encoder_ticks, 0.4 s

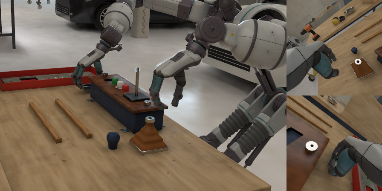R joints 138 43 -121 111 -126 50 -105, 772 -124 42, 1 0 -100, 98 18 1, 61, tips 21 18 153, 30 98 155, 6 99 154. L joints 5 87 39 109 73 -68 30, 655 595 197, 1 0 -100, -98 -19 -1, 34, tips 21 -30 154, 30 -85 155, 6 -85 154. Torso joints 348. Base. Camera 1107 1713 606, -30 -90 -31, -95 30 6
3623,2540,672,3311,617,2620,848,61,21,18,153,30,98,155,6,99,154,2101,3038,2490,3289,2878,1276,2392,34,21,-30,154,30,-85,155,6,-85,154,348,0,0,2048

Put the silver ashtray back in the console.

3716,2523,700,3342,730,2677,823,45,22,40,150,30,83,153,6,91,153,2100,3039,2489,3288,2878,1277,2392,34,22,-30,154,30,-85,154,6,-86,154,348,0,0,2048
